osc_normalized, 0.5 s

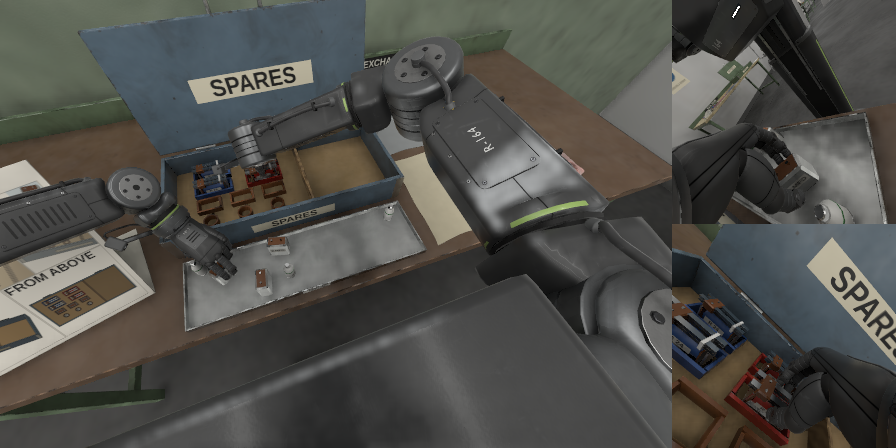R 624 0 65, 13 -3 -99, 99 -3 13, 21, tips 12 20 105, 20 53 106, 5 54 105, -8 36 47, -18 35 42. L 389 138 47, -4 -4 -100, 75 66 -6, 39, tips 13 -14 104, 20 -65 106, 5 -65 106, -8 -33 55, -18 -33 50. Base. Head -20 58. Camera 119 -22 539, 49 -18 -85, -34 -94 0

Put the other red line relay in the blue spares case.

[0.002, 0.001, -0.048, 0.000, 0.000, 0.000, 0.86, 0.000, 0.000, 0.000, 0.000, 0.000, 0.000, 0.000, 0.000, 0.000, 0.000, 0.000, 0.000, 0.000, 0.000, 0.000, 0.000, 0.000, 0.000, 0.000, 0.000, 0.000, 0.03, 0.000, 0.000, 0.000, 0.000, 0.000, 0.000, 0.000, 0.000, 0.000, 0.000, 0.000, 0.000, 0.000, 0.000, 0.000, 0.000, 0.000, 0.000, 0.000, 0.000]
